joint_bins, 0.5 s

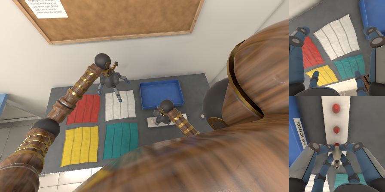R joints -18 -38 11 125 7 -87 -104, 262 -268 894, 0 -1 -100, -39 92 -1, 26, tips 0 -23 179, 24 -1 179, 0 22 179, -22 -1 179. L joints 21 42 -78 96 43 -103 155, 586 -45 1067, 0 0 -100, 0 -100 0, 195, tips 0 110 179, 110 0 179, 0 -110 179, -110 0 179. Torso joints 637. Base. Head -28 64. Camera 89 -30 1860, 39 -20 -90, -46 -89 0

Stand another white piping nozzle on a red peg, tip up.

128 129 128 121 128 134 128 15 128 128 128 128 128 128 128 128 128 128 128 128 128 128 128 128 128 128 128 255 128 128 128 128 128 128 128 128 128 128 128 128 128 128 128 128 128 128
